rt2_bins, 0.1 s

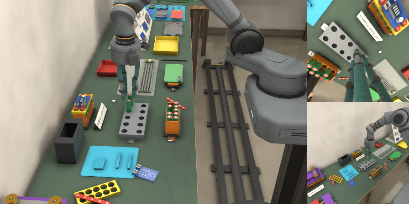R 556 -73 97, 0 0 -100, 100 -1 0, 30. Base. Camera 388 1011 762, 6 -84 -54, -100 -7 0

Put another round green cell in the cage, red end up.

0 128 128 124 128 128 128 196 128 128 128
